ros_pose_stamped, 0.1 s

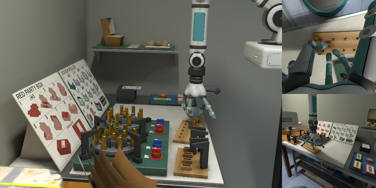R 380 -33 75, 0 0 -100, 92 40 0, 23, tips 0 -20 146, 113 -37 129, 11 16 146, -12 16 146, -112 -36 129. Base. Camera 497 1464 525, 8 -97 -24, -100 -9 2
pose: {position: {x: 0.3796, y: -0.0330, z: 0.0748}, orientation: {x: -0.548, y: -0.837, z: 0.001, w: 0.002}}
gripper: {position: 0.0233}
thumb: {thumb_x: 0.0000, thumb_y: -0.0196, thumb_z: 0.1463}
index: {index_x: 0.1131, index_y: -0.0366, index_z: 0.1289}
middle: {middle_x: 0.0113, middle_y: 0.0160, middle_z: 0.1465}
ring: {ring_x: -0.0119, ring_y: 0.0158, ring_z: 0.1464}
little: {little_x: -0.1125, little_y: -0.0364, little_z: 0.1291}
base: {forward: 0.0000, left: 0.0000, turn_left: 0.000}

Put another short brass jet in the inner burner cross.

pose: {position: {x: 0.3794, y: -0.0334, z: 0.0710}, orientation: {x: -0.548, y: -0.836, z: 0.000, w: 0.002}}
gripper: {position: 0.0231}
thumb: {thumb_x: 0.0000, thumb_y: -0.0196, thumb_z: 0.1462}
index: {index_x: 0.1139, index_y: -0.0370, index_z: 0.1279}
middle: {middle_x: 0.0118, middle_y: 0.0164, middle_z: 0.1466}
ring: {ring_x: -0.0114, ring_y: 0.0160, ring_z: 0.1467}
little: {little_x: -0.1125, little_y: -0.0365, little_z: 0.1290}
base: {forward: 0.0000, left: 0.0001, turn_left: 0.000}
